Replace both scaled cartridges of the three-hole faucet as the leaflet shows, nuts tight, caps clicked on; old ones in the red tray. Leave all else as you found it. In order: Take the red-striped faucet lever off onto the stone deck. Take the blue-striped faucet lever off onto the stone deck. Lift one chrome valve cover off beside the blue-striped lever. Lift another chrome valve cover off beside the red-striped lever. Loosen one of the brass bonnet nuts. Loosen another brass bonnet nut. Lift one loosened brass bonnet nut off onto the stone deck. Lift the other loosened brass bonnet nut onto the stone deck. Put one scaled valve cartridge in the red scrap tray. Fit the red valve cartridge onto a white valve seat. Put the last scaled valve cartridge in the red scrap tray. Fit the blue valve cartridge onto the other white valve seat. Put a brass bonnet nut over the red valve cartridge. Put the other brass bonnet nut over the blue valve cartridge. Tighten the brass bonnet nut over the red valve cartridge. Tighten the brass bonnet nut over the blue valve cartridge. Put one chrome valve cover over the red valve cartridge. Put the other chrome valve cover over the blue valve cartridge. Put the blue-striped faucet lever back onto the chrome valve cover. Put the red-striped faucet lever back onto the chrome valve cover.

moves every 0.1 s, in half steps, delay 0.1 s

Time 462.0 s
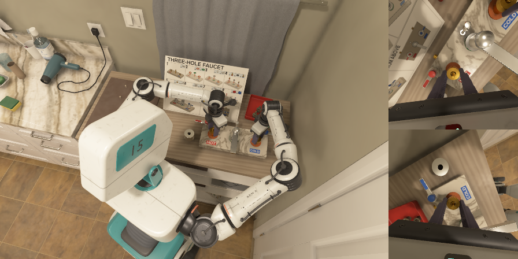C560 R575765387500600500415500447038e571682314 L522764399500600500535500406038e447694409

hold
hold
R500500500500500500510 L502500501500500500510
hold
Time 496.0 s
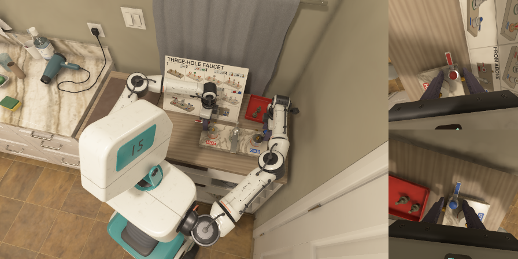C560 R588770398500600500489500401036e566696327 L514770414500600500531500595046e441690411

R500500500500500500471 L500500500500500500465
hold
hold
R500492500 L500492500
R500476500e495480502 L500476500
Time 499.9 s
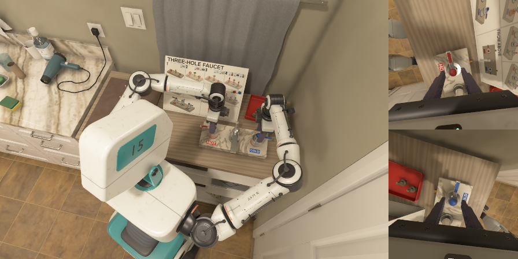C560 R575749387500600500489500401050e572680312 L521749399500600500530500595050e446678404

R504418452 L477418460
R506438444e509466448 L472436452
R506458457 L478458462
R502478476 L487478479499500502500
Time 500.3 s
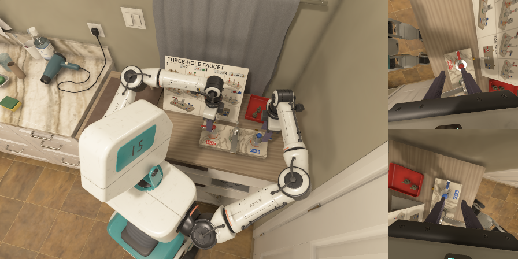C560 R576734377500600501489501401050e573673302 L516734390501600500530499595050e442670403

R502492492
L499500497
hold
hold
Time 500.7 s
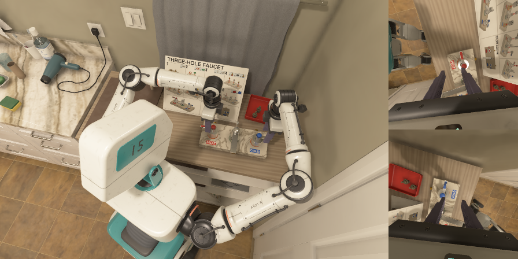C560 R576733376500600500489500401050e573672301 L516733389500600500530500595050e442669402

hold
hold
hold
hold
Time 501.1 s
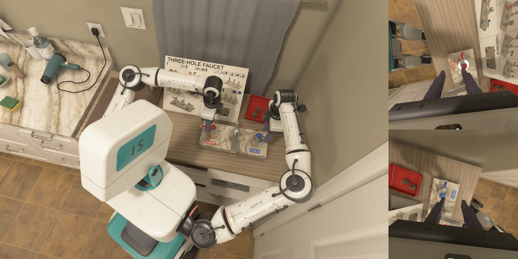C560 R576733376500600500489500401050e573672301 L516733389500600500530500595050e442669402

hold
hold
hold
hold
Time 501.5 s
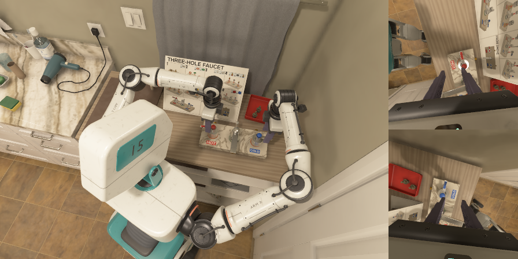C560 R576733376500600500489500401050e573672301 L516733389500600500530500595050e442669402

done
